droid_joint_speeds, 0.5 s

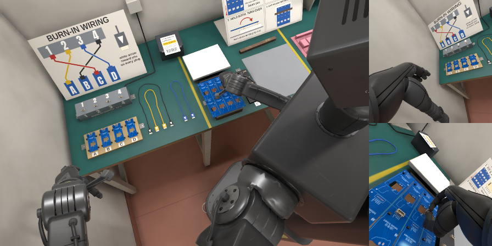R joints -11 10 -14 112 -28 -75 48, 412 -240 844, 0 -13 -99, 85 -52 7, 0, tips 15 31 90, 16 46 92, 6 37 54, -8 35 48, -18 35 44. L joints 31 109 -34 129 79 -47 39, 414 386 1157, 0 0 -100, -100 0 0, 81, tips 13 10 103, 18 -89 104, 3 -90 105, -11 -90 102, -24 -88 86. Torso joints 843. Base. Camera 113 267 1738, 33 -26 -91, -76 -65 -9

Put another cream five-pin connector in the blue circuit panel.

[0.47, -0.23, -0.10, -0.63, -0.21, 0.02, 0.08, 0.99, 0.000, 0.000, 0.000, 0.000, 0.000, 0.000, 0.000, 0.000, 0.000, 0.000, 0.000, 0.000, 0.000, 0.000, 0.000, 0.00, 0.01, 0.00, 0.01, 0.00, 0.00, 0.01, 0.00, 0.000, 0.000, 0.000, 0.000, 0.000, 0.000, 0.000, 0.000, 0.000, 0.000, 0.000, 0.000, 0.000, 0.000, 0.000, 0.000, 0.000, 0.000, 0.000]
